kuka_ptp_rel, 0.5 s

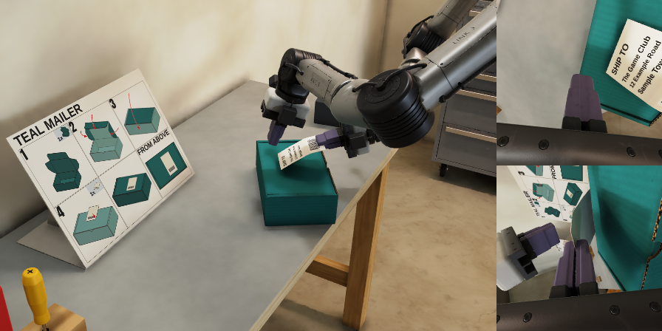R joints 27 12 -87 88 -50 -62 5, 439 74 144, 92 28 -26, -25 -7 -96, 0. L joints 47 27 -73 90 35 -81 -13, 544 134 174, 31 9 -95, -91 -27 -32, 0. Torso joints 601. Base. Camera 349 1280 778, 19 -84 -50, -98 -22 1

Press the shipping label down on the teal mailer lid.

R: PTP_REL {A1 -0.66, A2 -1.54, A3 -0.16, A4 -5.69, A5 -2.63, A6 2.35, A7 3.99}
R: GRIP(0.0)
L: PTP_REL {A1 -1.59, A2 -3.25, A3 -1.26, A4 -5.32, A5 -2.66, A6 3.62, A7 -0.13}
